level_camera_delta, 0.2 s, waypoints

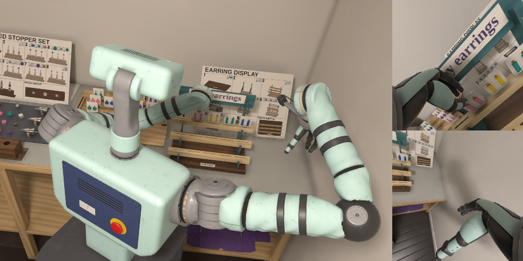R 368 667 732, -23 96 -13, 83 26 50, 81, tips 13 -10 103, 18 89 104, 3 90 105. L 113 871 1151, 0 97 24, -3 24 -97, 14, tips 12 -26 104, 17 -53 105, 3 -53 105. Base. Camera 1089, 7 65 76, 99 -11 0

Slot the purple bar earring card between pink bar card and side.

R500500500500499500500 L491450499499501500501t500501500i500500500m500500500 B500499500
